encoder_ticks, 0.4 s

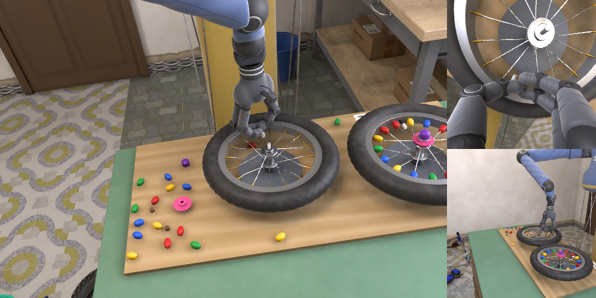R joints 85 30 -124 119 -59 -24 -114, 553 -115 91, 6 1 -100, 32 -95 1, 0, tips 0 -8 157, 15 5 159, -15 6 159. Torso joints 877. Camera 1359 -313 789, -74 9 -67, 22 97 -11
3019,2387,642,3402,1380,1775,750,0,0,-8,157,15,5,159,-15,6,159,877

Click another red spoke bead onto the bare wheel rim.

3038,2391,652,3422,1361,1790,769,22,0,-23,160,15,21,160,-15,21,160,877
